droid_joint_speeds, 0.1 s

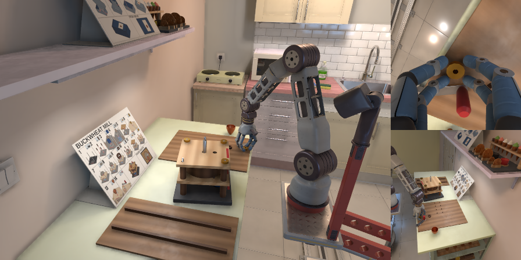R joints 45 17 126 0 37 -80, 602 -297 26, 0 0 -100, 81 58 0, 22, tips 18 -19 147, 18 19 146, -18 19 146, -18 -19 147. Torso joints 338. Base. Camera 552 1035 746, 22 -88 -43, -97 -25 1

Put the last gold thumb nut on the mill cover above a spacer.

[0.01, 0.04, -0.01, 0.00, -0.02, -0.01, 0.90, 0.000, 0.000, 0.000, 0.000, 0.000, 0.000, 0.000, 0.000, 0.000, 0.000, 0.000, 0.000, 0.000, 0.000, 0.000, 0.00]
